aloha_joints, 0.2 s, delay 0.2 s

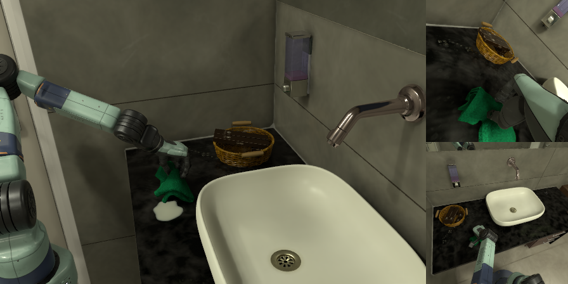R joints 46 -55 92 123 100 44 -65, 199 444 70, 4 7 -100, 52 85 8, 10, tips 17 24 125, 21 50 125, 7 50 126, -13 48 121, -27 49 109. Camera 829 -441 729, -44 77 -46, 88 47 -5
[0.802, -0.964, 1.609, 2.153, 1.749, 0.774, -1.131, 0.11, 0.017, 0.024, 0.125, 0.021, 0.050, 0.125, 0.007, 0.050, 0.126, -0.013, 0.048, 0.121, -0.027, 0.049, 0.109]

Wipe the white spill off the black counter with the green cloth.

[0.721, -1.011, 1.663, 2.313, 1.953, 0.770, -1.289, 0.00, 0.019, 0.064, 0.109, 0.019, 0.028, 0.115, 0.005, 0.037, 0.119, -0.013, 0.047, 0.121, -0.027, 0.049, 0.109]
